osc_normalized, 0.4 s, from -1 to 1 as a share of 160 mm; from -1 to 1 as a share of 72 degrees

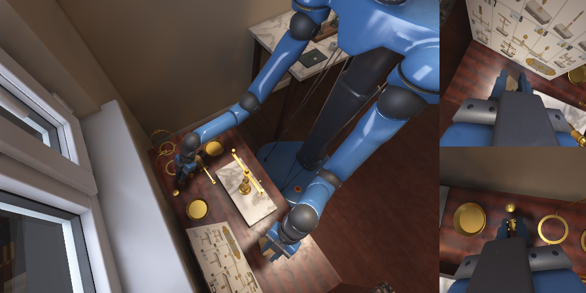R 769 -91 90, 53 18 -83, 33 -95 0, 18. L 605 369 214, 48 15 -86, 28 -96 -1, 27. Base. Camera 726 347 1054, -18 -45 -88, -87 48 -6

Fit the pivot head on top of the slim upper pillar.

[-0.359, 0.461, 0.140, 0.000, 0.002, 0.255, 1.00, 0.000, 0.000, 0.000, 0.000, 0.000, 0.000, 0.42, 0.000, 0.000, 0.000]
